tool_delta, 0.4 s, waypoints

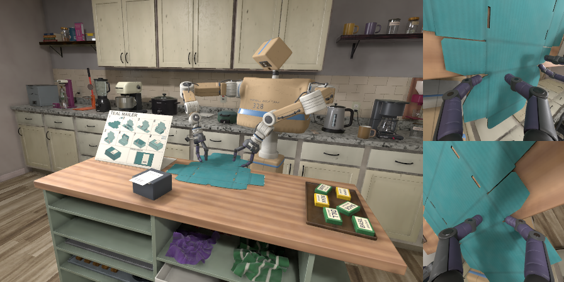R -33 441 1196, 24 90 -37, -49 44 75, 42, tips 0 -29 146, 0 30 147. L 165 440 1161, -53 85 9, -84 -53 10, 42, tips 0 29 146, 0 -29 147. Base. Camera 468, 1 27 96, 100 -3 0

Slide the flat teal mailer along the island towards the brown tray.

R455463518505495490507t500500500i500506502 L523455471499498508498t500500500i500501500 B500501500
